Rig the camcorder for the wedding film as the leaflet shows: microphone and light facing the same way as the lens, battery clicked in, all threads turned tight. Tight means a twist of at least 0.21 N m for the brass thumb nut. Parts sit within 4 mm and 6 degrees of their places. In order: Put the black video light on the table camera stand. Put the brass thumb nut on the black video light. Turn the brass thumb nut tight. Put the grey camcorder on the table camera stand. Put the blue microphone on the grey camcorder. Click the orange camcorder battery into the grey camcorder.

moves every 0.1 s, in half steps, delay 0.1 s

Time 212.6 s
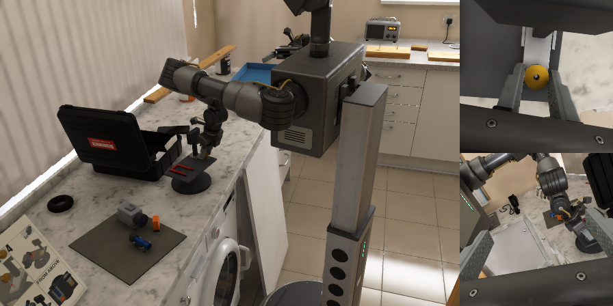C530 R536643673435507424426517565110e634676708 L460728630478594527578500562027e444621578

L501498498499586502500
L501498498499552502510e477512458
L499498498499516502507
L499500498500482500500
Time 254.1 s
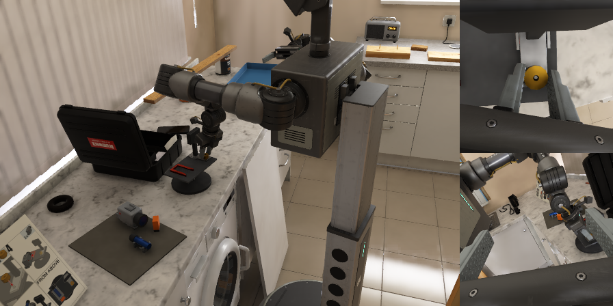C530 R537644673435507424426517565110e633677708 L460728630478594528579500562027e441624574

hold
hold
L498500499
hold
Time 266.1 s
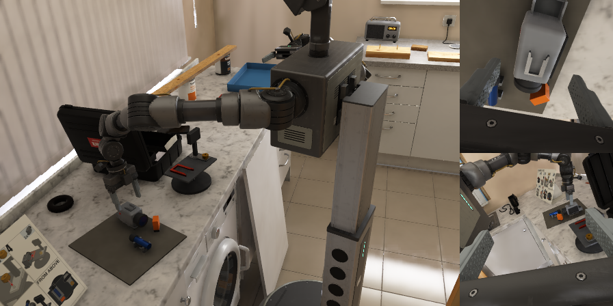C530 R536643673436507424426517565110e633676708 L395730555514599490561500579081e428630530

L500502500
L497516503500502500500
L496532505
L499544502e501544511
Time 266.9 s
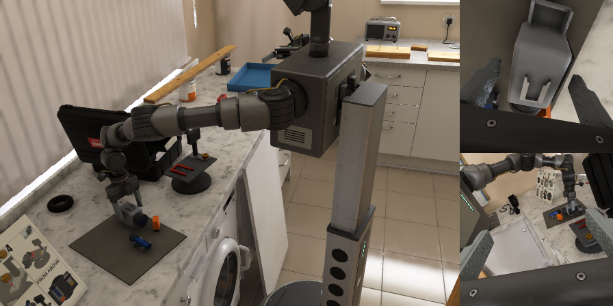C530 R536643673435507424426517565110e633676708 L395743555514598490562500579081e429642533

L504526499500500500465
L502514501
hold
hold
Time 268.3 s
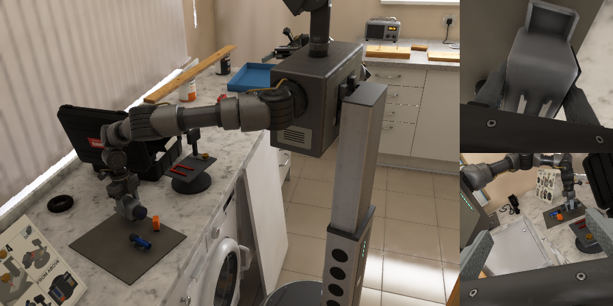C530 R536643673436507424426517565110e633676708 L396734555512599490554502584057e428635527

L522428510500444508500
Re500500500 L526444511499438510500e501464459
L525452513499436510500e503462466
L529458514500436508500e504464472
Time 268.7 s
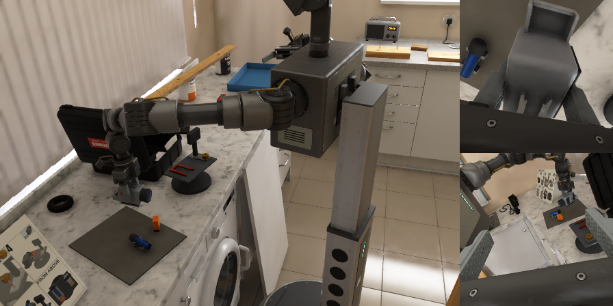C530 R536643673436507424426517565110e633676708 L400722558508599494514505599057e428627518

L529460516500436506500e504470478
L529464516500436506500e504474478
L528466518502436507500e504476485
L528468518502436507500e504476485
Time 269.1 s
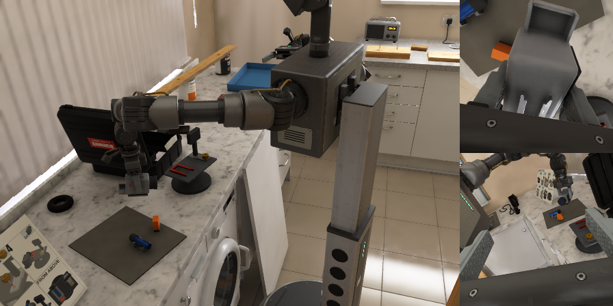C530 R536643673436507424426517565110e633676708 L406714561505600498468504595057e429621513

L530468519502434507500e504484487
L529470521503434505500e504482487
L529472523505436504500e504476493
L529474523505436504500e504480495
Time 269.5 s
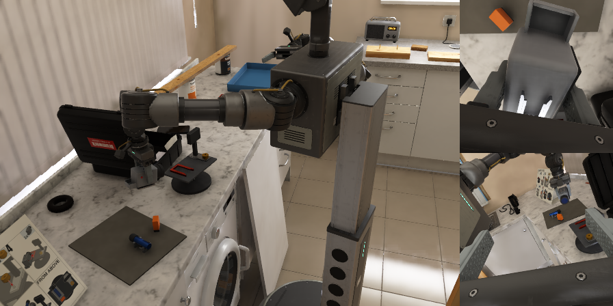C530 R536643673436507424426517565110e633676708 L412708565501600501428500569057e430617511

L528474525505436504500e502492494
L528474525505434504500e501492496
L528474525508434502500e503476503
L530474527508434502500e503474511
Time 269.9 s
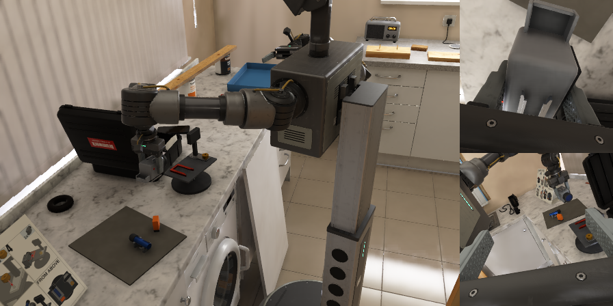C530 R536643673436507424426517565110e633676708 L418704570496600505405495530057e431614511

L531474531508436500500e501482511
L531474531508436500500e500490515
L530474533510436501500e500492515
L531476536511436499500e502480523
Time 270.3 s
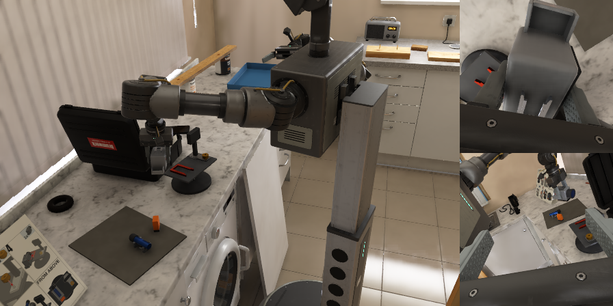C530 R536644673436507424426517565110e633677708 L424699577492599508402494483057e431612513

L532476540511436497500e503468532
L535472545511436497500e504470538
L539470553511440499500e502478544
L546466571509456498500e504476568
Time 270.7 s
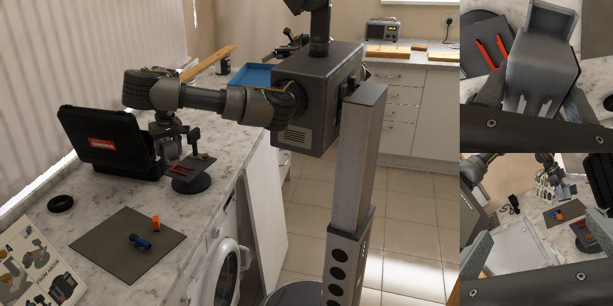C530 R536644673436507424426517565110e633677708 L431693586489599512419498441057e431606521

L550464589506476500500e509470588
L550466603502490499500e515472608
L546470611e522476612
L540472617e528480614
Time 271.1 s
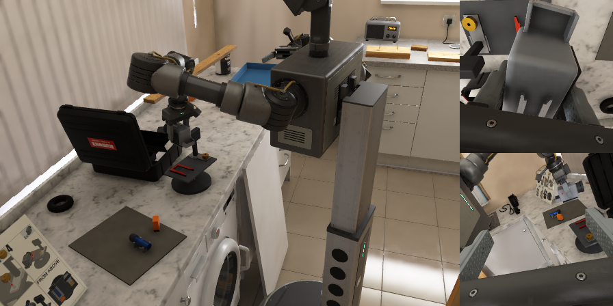C530 R536644673436507424426517565110e633676708 L441687606488598513426500433057e434601542

L533478619e534486614
L522486614
L511494607
L504502595
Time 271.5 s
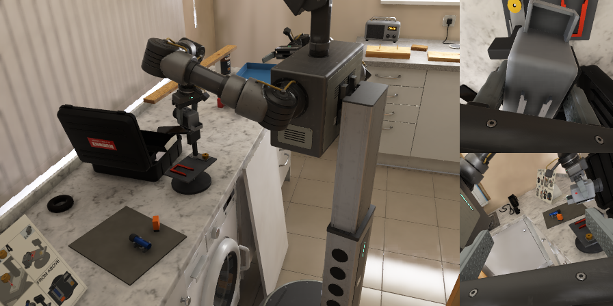C530 R536644673436507424426517565110e633676708 L446684631489599513426500433057e442600565

L499510577
L495518553
L493520531
L495514511
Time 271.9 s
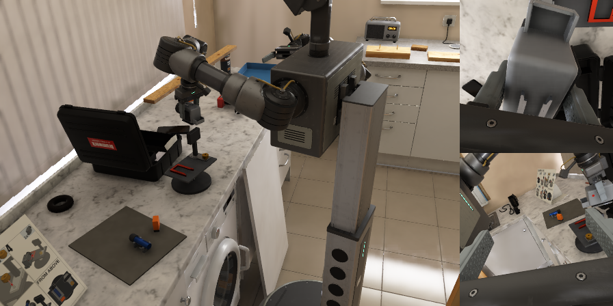C530 R536644673435507424426517565110e633676708 L446688643488599513426500433057e446603576

hold
hold
hold
hold
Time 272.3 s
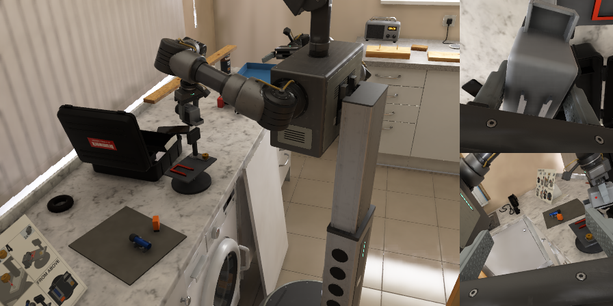C530 R536643673436507424426517565110e633676708 L445688643488598513426500433057e446604576

hold
B497500505
B489500518
B477499536
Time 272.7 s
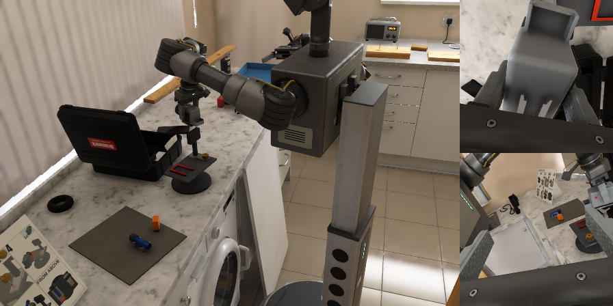C530 R535644672437507423424517563110e632676708 L445689641488599512427500432057e448604573

L503494490 B467498552
R506494485 B461498561
B461498560
B466498553
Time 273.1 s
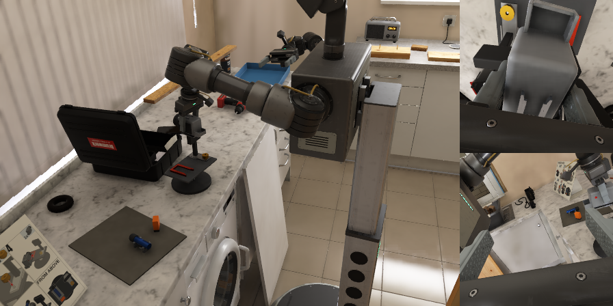C530 R533643656450507413415517550110e622676709 L449688610486598511439500421057e462604545

B474499542
B485500522
R495504511 L495502509
L498500508
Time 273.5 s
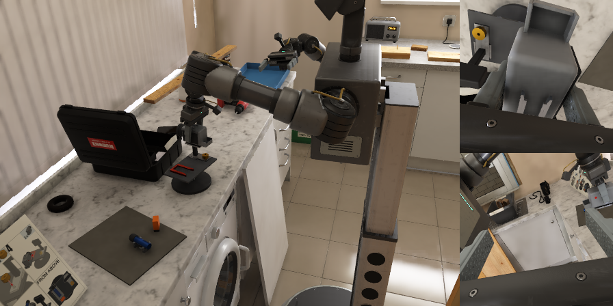C530 R533643649457507410411517543110e617676709 L453688597485598510446500416057e471604533

hold
L501498498
hold
hold
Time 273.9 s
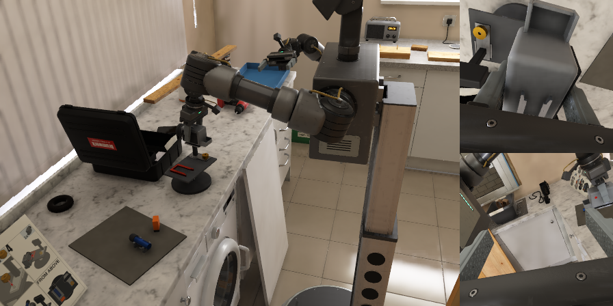C530 R533643650457507410411517543110e617676709 L453688598485598510446500416057e471604533

hold
hold
hold
hold
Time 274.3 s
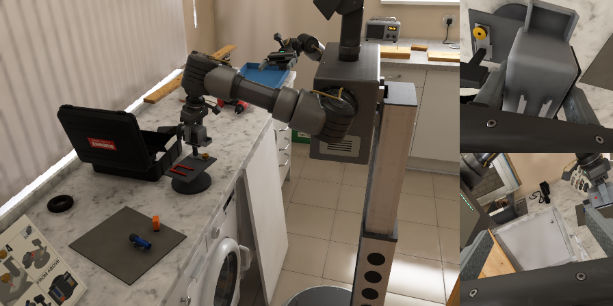C530 R533644650457507410411517543110e617676709 L453688598485598510446500416057e471604533

L505516497
L508538494
L513566491
L513582491
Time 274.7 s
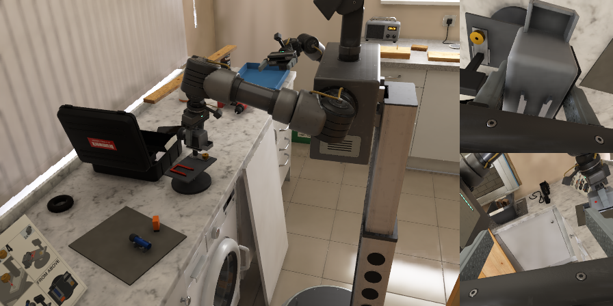C530 R533643650457507410411517543110e617676709 L454696597485598510446500416057e470609533

L510592493
L505590495e493560509
L498576501e498552514
L492562506e501542513
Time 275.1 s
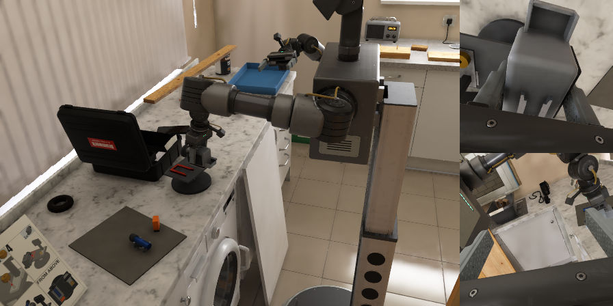C530 R533643650457507410411517543110e617676709 L455715596485598509446500416057e468622534

L490546507e503532513
L490532507e502524509
L493514504e502512507
Le501502502
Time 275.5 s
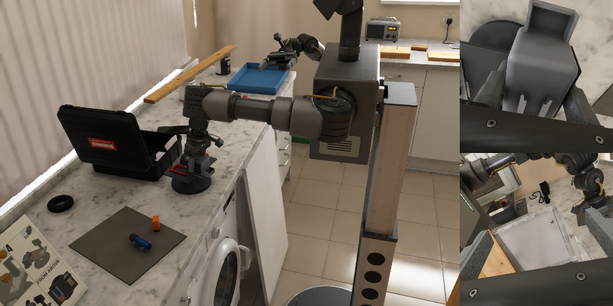C530 R533643650457507410411517543110e617676709 L453722598485598509446500416057e469627537

Re500500500
hold
hold
hold
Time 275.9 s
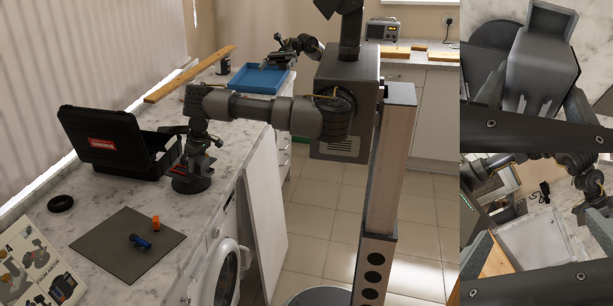C530 R533644650457507410411517543110e617676709 L453722598485598510446500416057e469626537

hold
L499500502
L498504501500498500500
L498508501
L498508501
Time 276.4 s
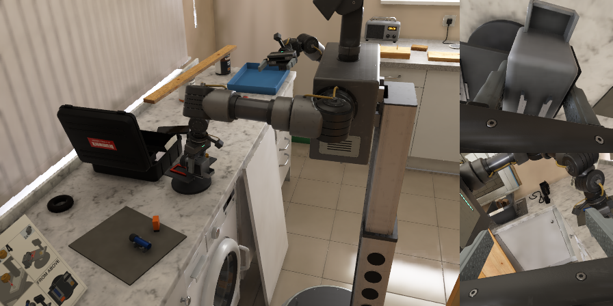C530 R533643650457507410411517543110e617676709 L453723598485598509446500416057e469628537

L495508503
L495506503501500502500
L495506503
L493504504
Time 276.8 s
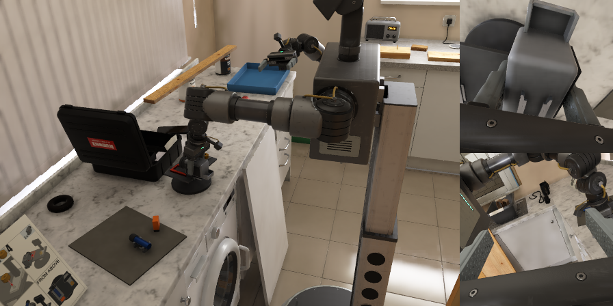C530 R533643650457507410411517543110e617676709 L452725599484598510446500416057e469629538

L492502506
L492500506
L492500506
L490500506
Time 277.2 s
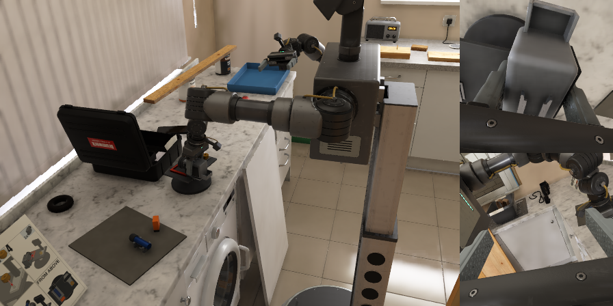C530 R533643650457507410411517543110e617676709 L450726600484598510446500416057e470630540

L490500506
L490500506
L488500505
L488500505
